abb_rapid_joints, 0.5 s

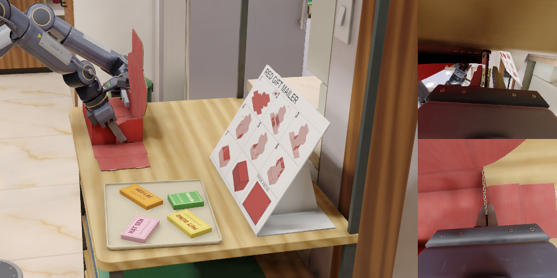R joints -33 37 -21 104 -37 22 44, 554 -101 23, 49 1 -87, 3 -100 0, 2. L joints 17 61 7 61 51 80 59, 614 107 48, 3 -98 -21, 100 3 0, 22. Torso joints 385. Base. Camera 357 -1928 816, 22 89 -40, 97 -23 3
T_ROB_R: MoveAbsJ [-33.1,36.5,-21.0,103.5,-36.9,21.9,43.7], vmax, fine, tool0;
T_ROB_R: g_MoveTo 2.5;
T_ROB_L: MoveAbsJ [16.9,60.7,7.5,60.8,51.1,79.6,59.1], vmax, fine, tool0;
T_ROB_L: g_MoveTo 22.5;
Set_torso [385.0];
Set_base [0.0,0.0,0.0];

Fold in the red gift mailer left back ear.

T_ROB_R: MoveAbsJ [-33.8,36.8,-22.0,104.2,-37.7,20.6,44.5], vmax, fine, tool0;
T_ROB_R: g_MoveTo 0.5;
T_ROB_L: MoveAbsJ [22.7,59.6,6.6,50.6,46.3,92.2,56.4], vmax, fine, tool0;
